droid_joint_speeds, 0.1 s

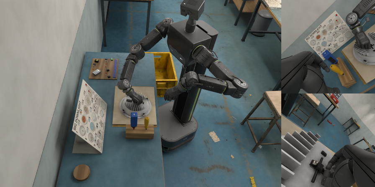R joints 65 1 -84 45 111 -74 -101, 493 81 55, 2 11 -99, -69 72 7, 0, tips 15 33 90, 16 45 92, 6 37 54, -8 35 49, -18 34 44. L joints 131 93 -117 127 90 -66 11, 420 328 321, 0 0 -100, -91 42 0, 25, tips 13 -13 105, 13 -65 105, 5 -36 63, -8 -34 55, -18 -33 50. Torso joints 787. Base. Camera 1116 1035 1410, -38 -56 -74, -86 51 5

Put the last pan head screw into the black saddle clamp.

[0.03, 0.04, 0.01, 0.10, -0.01, -0.01, 0.07, 1.00, 0.000, 0.000, 0.000, 0.000, 0.000, 0.000, 0.000, 0.000, 0.000, 0.000, 0.000, 0.000, 0.000, 0.000, 0.000, 0.00, 0.00, 0.00, 0.00, 0.00, 0.00, 0.00, 0.68, 0.000, 0.000, 0.000, 0.000, 0.000, 0.000, 0.000, 0.000, 0.000, 0.000, 0.000, 0.000, 0.000, 0.000, 0.000, 0.000, 0.000, 0.000, 0.00]
